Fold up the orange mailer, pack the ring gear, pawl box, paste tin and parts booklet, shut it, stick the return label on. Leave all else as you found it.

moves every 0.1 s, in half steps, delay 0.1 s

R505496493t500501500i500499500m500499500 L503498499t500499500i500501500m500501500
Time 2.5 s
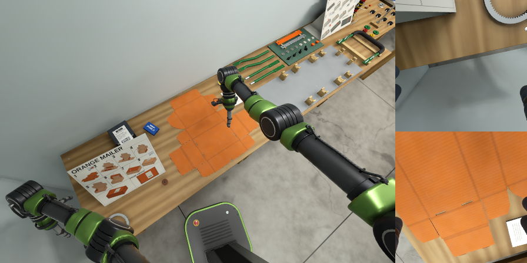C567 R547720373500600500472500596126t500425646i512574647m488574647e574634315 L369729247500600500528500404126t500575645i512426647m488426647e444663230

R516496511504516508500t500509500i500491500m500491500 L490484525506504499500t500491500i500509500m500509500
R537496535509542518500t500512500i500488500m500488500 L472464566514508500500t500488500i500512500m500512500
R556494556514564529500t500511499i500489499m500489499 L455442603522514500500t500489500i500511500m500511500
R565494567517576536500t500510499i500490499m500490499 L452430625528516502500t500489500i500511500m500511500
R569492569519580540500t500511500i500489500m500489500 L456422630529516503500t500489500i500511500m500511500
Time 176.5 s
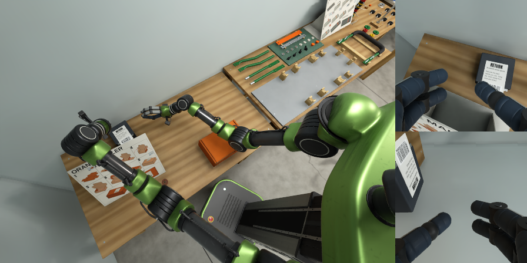C567 R435726368403499477503400493021t500480646i512519646m488519647e563714332 L399686324449582526564516576029t500524645i512477647m488477646e481677254

B510503517
hold
hold
hold
hold
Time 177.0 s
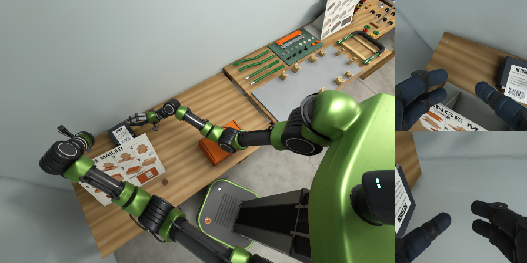C567 R423726359404499471504400493021t500480646i512519646m488519647e552715331 L390685313447582523559516579029t500524645i512477647m488477646e475677248

hold
hold
hold
hold
hold
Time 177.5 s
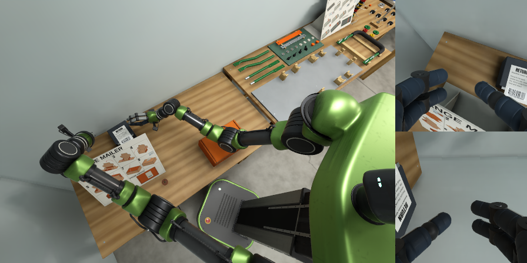C567 R422726360404499471503400493021t500480646i512519646m488519647e552714331 L389685313448582523559516579029t500524645i512477647m488477646e475677248

hold
hold
hold
R504504496498500498500
R514528482487502491500
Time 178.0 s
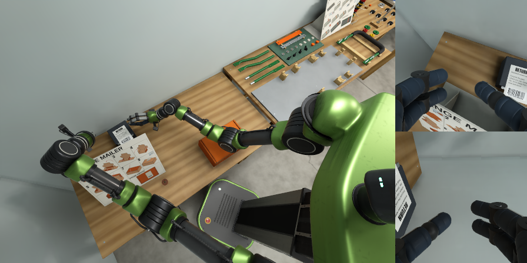C567 R423726360404499471504400493021t500480646i512519646m488519647e552714331 L390685313448582523559516579029t500524645i512477647m488477646e475677248

R527556467476504482500
R534580454465506475500
R535588452463508472500
R526588457467506475500
R513584465476504482500
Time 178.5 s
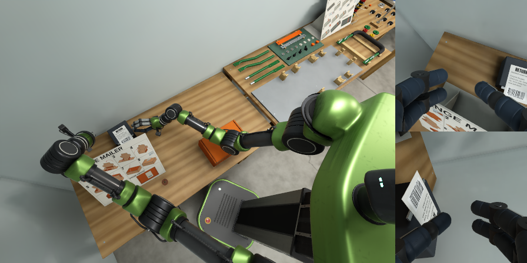C567 R427737354404505473492401509021t500480646i512519646m488519647e555717328 L390685313447582523559516579029t500524645i512477647m488477646e475677248

R497576472487502489500
R490566477
R488544485
hold
hold
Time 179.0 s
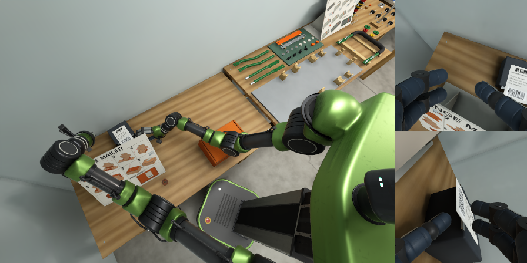C567 R427753348404510474484403520021t500480646i512519646m488519647e555717327 L390685313447582523559516579029t500524645i512477647m488477646e475677248

hold
hold
R483500494
R465500487
R450500483
R446500481
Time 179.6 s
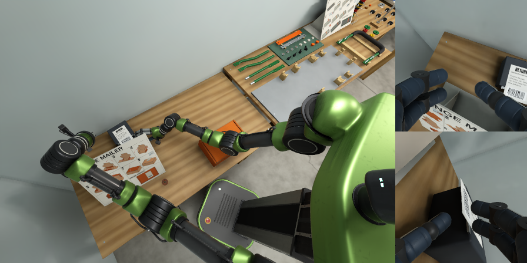C567 R425754347404511474484403520021t500480646i512519646m488519647e552715327 L390685313447582523559516579029t500524645i512477647m488477646e475677248

R452500485
R460498486
R469498487
R473496491
R481498494
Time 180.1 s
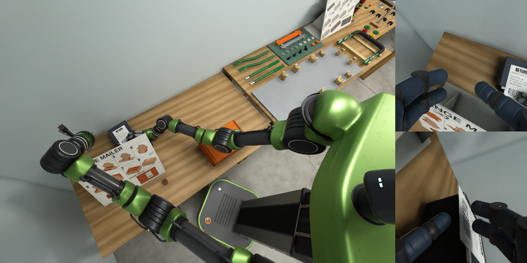C567 R415754345404511474484403520021t500480646i512519646m488519647e543710329 L390685313447582523559516579029t500524645i512477647m488477646e475677248

hold
hold
Rt500504500i500496500m500495500
Rt500505500i500495500
Rt500505500m500495500
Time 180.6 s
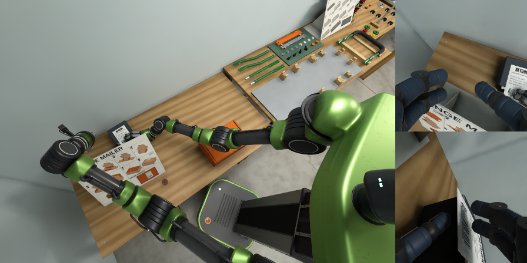C567 R412754344404511474484403520020t500481646i512518646m488518647e540708329 L390685313448582523559516579029t500524645i512477647m488477646e475677248

Rt500505500i500495500m500494500
Rt500505500i500495500m500494500
Rt500505500i500495500m500494500
Rt500505500i500495500m500500499
Rt500505500i500495500
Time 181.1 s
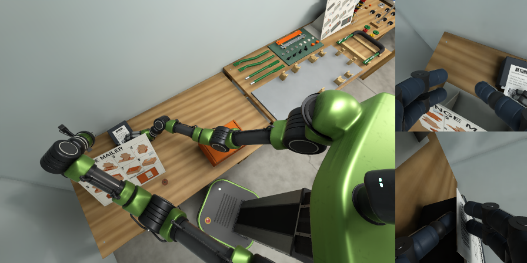C567 R412754344404511474484403520005t500489646i512511647m488511647e540708329 L390685313447582523559516579029t500524645i512477647m488477646e475677248

Rt500504500i500495500
Rt500505497i500497498m500494498
Rt500514492i500490495m500485495
Rt500521487i500484491m500479491
Rt500522486i500482490m500479490
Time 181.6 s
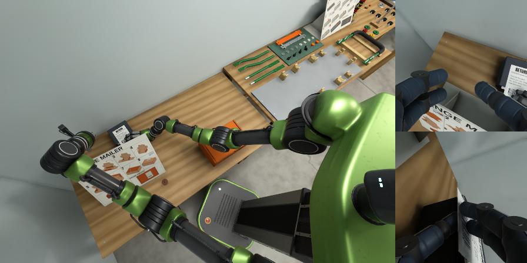C567 R412754344404511474484403520000t500495644i512506646m488511646e540708329 L390685313448582523559516579029t500524645i512477647m488477646e475677248

Rt500523485i500480489m500478489
hold
R504494500494502503500
R504480500485504508500
R502468502477506510500
